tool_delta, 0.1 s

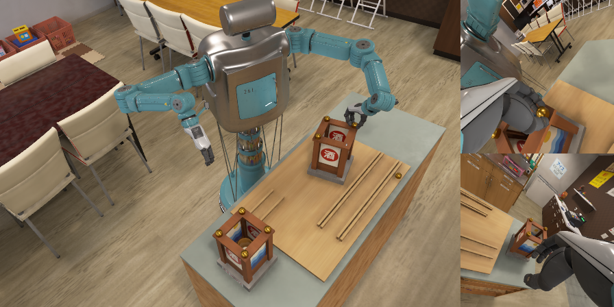R -181 946 883, 1 100 0, 42 0 -91, 35, tips 15 22 124, 24 72 125, 7 71 125. L 434 1044 1110, 1 100 0, 56 0 -83, 19, tips 15 -29 124, 25 -63 126, 6 -62 125. Base. Camera 2101, -7 73 68, 100 10 0

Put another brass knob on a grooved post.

R500500500500500500501t500500500i500500500m500500500 L501500501500500456503t500501500i500499500m500498500 B500500500
